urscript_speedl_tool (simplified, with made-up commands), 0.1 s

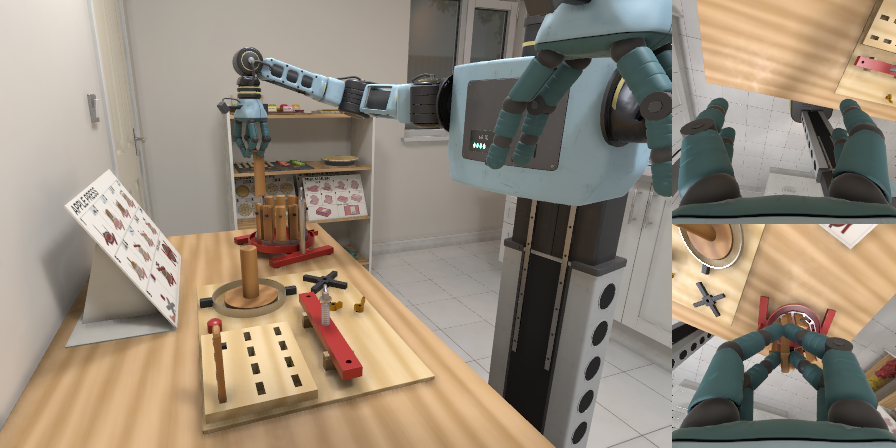R -219 125 1089, 0 100 -2, -74 1 67, 0, tips 19 -7 129, 19 6 129, -19 12 132, -19 -9 132. L 195 45 326, 0 100 0, -51 0 86, 112, tips 19 66 131, 19 -66 131, -19 -66 131, -19 66 131. Base. Camera 1212, 0 28 96, 100 0 0

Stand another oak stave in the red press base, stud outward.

right: speedl(in_tool([0.025, -0.010, 0.009, 0.13, 0.12, 0.13]), a=5)
right: rq_move(255)
right: set_thumb([0.000, -0.026, 0.015])
right: set_index([0.000, 0.037, 0.033])
right: set_middle([0.000, 0.025, 0.027])
right: set_ring([0.000, -0.027, 0.029])
left: speedl(in_tool([0.000, 0.000, 0.000, 0.00, 0.00, 0.00]), a=5)
left: rq_move(0)
left: set_thumb([0.000, 0.000, 0.000])
left: set_index([0.000, 0.000, 0.000])
left: set_middle([0.000, 0.000, 0.000])
left: set_ring([0.000, 0.000, 0.000])
set_base([0.000, 0.000, 0.00])
